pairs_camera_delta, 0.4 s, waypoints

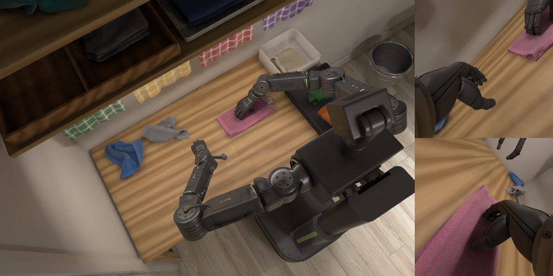R 191 -118 1612, 10 36 93, -85 51 -11, 59, tips 12 4 105, 17 76 105, 3 76 105, -10 76 102, -23 77 91. L -15 59 1469, 8 30 95, 37 88 -30, 42, tips 13 -12 105, 18 -66 105, 3 -67 105, -10 -68 102, -23 -69 92. Base. Camera 2288, -10 -36 -93

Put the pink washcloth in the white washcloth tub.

R: position x=+0 y=+1 z=+4 rotation rx=+0.1 ry=+0.1 rz=+0.0 grip=-6 thumb thumb_x=+0 thumb_y=+4 thumb_z=+0 index index_x=+0 index_y=-5 index_z=+0 middle middle_x=+0 middle_y=-5 middle_z=+0 ring ring_x=+0 ring_y=-5 ring_z=+0 little little_x=+0 little_y=-4 little_z=+1 | L: position x=+0 y=+0 z=+0 thumb thumb_x=+0 thumb_y=+0 thumb_z=+0 index index_x=+0 index_y=+0 index_z=+0 middle middle_x=+0 middle_y=+0 middle_z=+0 ring ring_x=+0 ring_y=+0 ring_z=+0 little little_x=+0 little_y=+0 little_z=+0 | base forward=+0 left=+0 turn_left=+0.0
